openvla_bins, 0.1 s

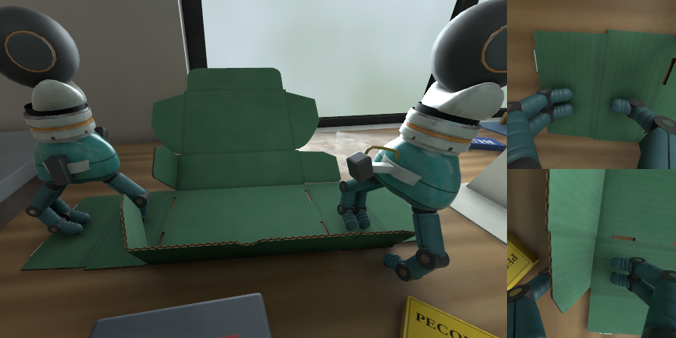R 155 101 308, -17 87 47, -26 -50 82, 48, tips 0 -33 130, 12 32 131, -12 32 130. L -221 86 346, -1 87 49, 99 -5 11, 48, tips 0 33 128, 12 -32 130, -12 -32 130. Base. Head -7 29. Camera 246, 0 -87 -49

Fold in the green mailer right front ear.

127 123 136 130 115 125 96 128 128 128 128 128 128 128 128 128 128 128 128 128 128 128 97 128 128 129 128 128 128 128 128 128 128 128 128 128 128
